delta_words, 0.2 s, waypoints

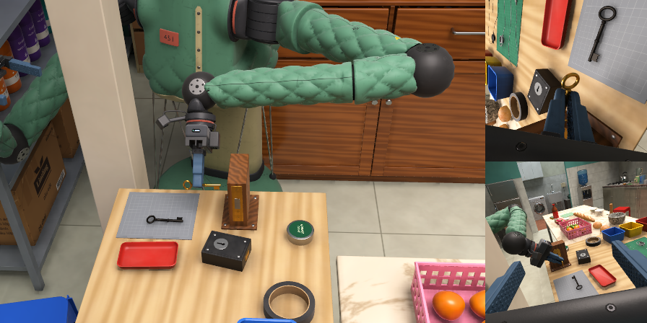R -482 671 1076, 94 8 -34, -33 -3 -94, 110. L -125 902 1021, -5 68 -73, 4 73 68, 5. Camera 991, -2 64 77, 100 3 0

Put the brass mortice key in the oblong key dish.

R right 0 tipaway 0 L left 40 down 10 near 20 tipaway 0 close 5
